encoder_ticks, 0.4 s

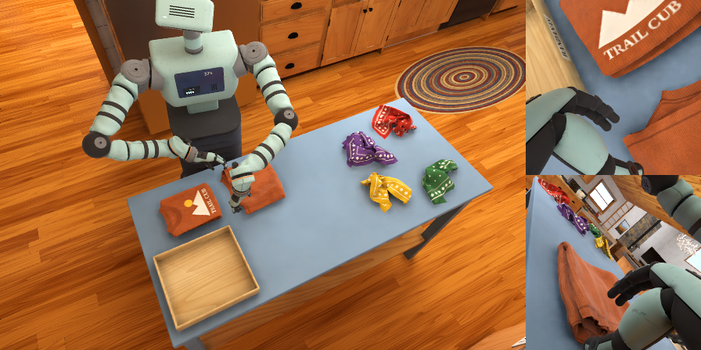R joints 74 51 -109 131 -20 -43 113, 321 5 898, 19 43 -88, 37 80 47, 50, tips 12 8 104, 18 71 105, 3 71 105. L joints 78 27 -66 67 108 -101 21, 524 64 925, -23 49 -84, -36 76 54, 51, tips 13 -8 104, 18 -71 105, 3 -71 105. Torso joints 282. Base. Camera 1192 -81 2098, -54 18 -82, 27 96 3
2892,2624,812,3534,1822,1563,3333,50,12,8,104,18,71,105,3,71,105,2934,2350,1295,2813,3280,898,2283,51,13,-8,104,18,-71,105,3,-71,105,282,0,0,2048

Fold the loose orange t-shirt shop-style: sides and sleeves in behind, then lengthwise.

2828,2603,841,3487,1737,1579,3351,50,12,7,104,18,71,105,3,71,106,2904,2319,1294,2754,3231,942,2228,51,13,-8,104,18,-71,105,3,-71,105,282,0,0,2048
